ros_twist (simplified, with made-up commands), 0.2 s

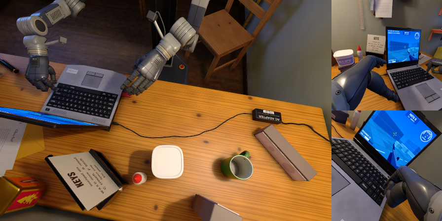R 585 -368 51, 30 6 -95, 93 19 31, 0, tips 21 44 81, 17 47 124, 6 44 74, -10 40 66, -22 38 60. L 543 -33 160, 14 -72 -68, -96 6 -26, 96, tips 15 12 123, 21 -106 124, 4 -106 125, -12 -107 121, -28 -105 102. Base. Camera 854 127 631, -39 -2 -92, -14 99 3

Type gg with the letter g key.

right_twist: {linear: {x: 0.001, y: 0.003, z: 0.000}, angular: {x: 0.00, y: 0.00, z: 0.00}}
right_gripper: {position: 0.000}
right_thumb: {thumb_x: 0.000, thumb_y: 0.000, thumb_z: 0.000}
right_index: {index_x: 0.000, index_y: 0.000, index_z: 0.000}
right_middle: {middle_x: 0.000, middle_y: 0.000, middle_z: 0.000}
right_ring: {ring_x: 0.000, ring_y: 0.000, ring_z: 0.000}
right_little: {little_x: 0.000, little_y: 0.000, little_z: 0.000}
left_twist: {linear: {x: 0.000, y: 0.000, z: 0.000}, angular: {x: 0.00, y: 0.00, z: 0.00}}
left_gripper: {position: 0.096}
left_thumb: {thumb_x: 0.000, thumb_y: 0.000, thumb_z: 0.000}
left_index: {index_x: 0.000, index_y: 0.000, index_z: 0.000}
left_middle: {middle_x: 0.000, middle_y: 0.000, middle_z: 0.000}
left_ring: {ring_x: 0.000, ring_y: 0.000, ring_z: 0.000}
left_little: {little_x: 0.000, little_y: 0.000, little_z: 0.000}
cmd_vel: {linear: {x: 0.000, y: 0.000}, angular: {z: 0.00}}
